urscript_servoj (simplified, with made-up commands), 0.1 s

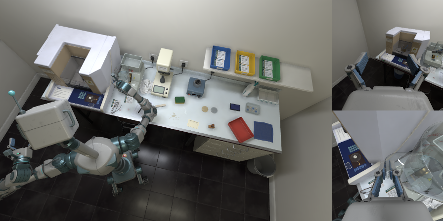R joints 54 38 -18 117 -124 88 12, 572 -212 281, 73 38 -56, 49 -87 5, 8. L joints 70 99 33 144 -73 91 56, 187 313 535, 100 -2 -7, -3 -100 -3, 96. Torso joints 381. Base. Camera -277 -317 1496, 35 -17 -92, -32 -95 5
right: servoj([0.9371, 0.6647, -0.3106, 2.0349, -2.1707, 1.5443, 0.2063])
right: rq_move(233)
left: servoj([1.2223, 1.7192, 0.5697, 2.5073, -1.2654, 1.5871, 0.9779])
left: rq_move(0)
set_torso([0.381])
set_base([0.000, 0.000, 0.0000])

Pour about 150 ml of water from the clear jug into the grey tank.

right: servoj([0.9481, 0.6697, -0.3184, 2.0295, -2.1874, 1.5464, 0.2031])
right: rq_move(255)
left: servoj([1.2251, 1.7172, 0.5708, 2.5068, -1.2636, 1.5911, 0.9773])
